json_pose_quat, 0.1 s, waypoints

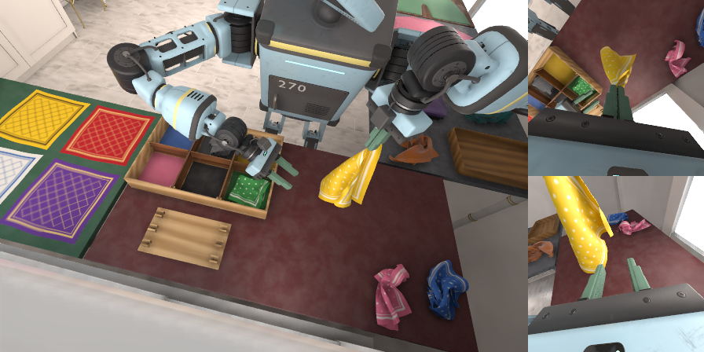R 426 6 210, 20 89 -42, 97 -22 -1, 40. L 392 161 385, 0 -1 -100, 81 58 0, 1. Base. Camera 785 -43 793, -51 -4 -86, -22 97 9
{"right": {"position": [0.426, 0.006, 0.210], "rotation": [0.339, -0.659, -0.523, -0.421], "gripper": 0.040}, "left": {"position": [0.392, 0.161, 0.385], "rotation": [0.003, 0.457, 0.889, -0.004], "gripper": 0.001}, "base": [0.000, 0.000, 0.000]}

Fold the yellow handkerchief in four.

{"left": {"position": [0.384, 0.158, 0.385], "rotation": [0.005, 0.367, 0.930, -0.003], "gripper": 0.000}, "base": [-0.001, 0.000, 0.000]}
